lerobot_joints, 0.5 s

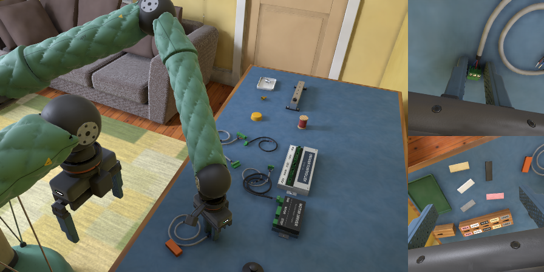R joints 106 25 -86 104 107 -97 80, 688 42 303, 0 0 -100, 0 100 0, 110. L joints -59 142 36 99 112 -55 109, 806 302 14, 0 0 -100, -91 41 0, 23. Torso joints 545. Camera 1065 -226 809, -38 70 -61, 87 48 1
{"right_j1.pos": 106.2, "right_j2.pos": 25.3, "right_j3.pos": -85.9, "right_j4.pos": 103.6, "right_j5.pos": 106.5, "right_j6.pos": -97.0, "right_j7.pos": 79.9, "right_grip.pos": 100, "left_j1.pos": -59.0, "left_j2.pos": 142.2, "left_j3.pos": 35.8, "left_j4.pos": 99.2, "left_j5.pos": 112.1, "left_j6.pos": -54.9, "left_j7.pos": 108.8, "left_grip.pos": 21, "t1.pos": 544.8}

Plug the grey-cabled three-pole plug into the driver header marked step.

{"right_j1.pos": 106.2, "right_j2.pos": 25.3, "right_j3.pos": -85.9, "right_j4.pos": 103.6, "right_j5.pos": 106.5, "right_j6.pos": -97.0, "right_j7.pos": 79.9, "right_grip.pos": 100, "left_j1.pos": -58.9, "left_j2.pos": 142.1, "left_j3.pos": 35.9, "left_j4.pos": 99.2, "left_j5.pos": 112.3, "left_j6.pos": -55.1, "left_j7.pos": 108.7, "left_grip.pos": 0, "t1.pos": 544.8}
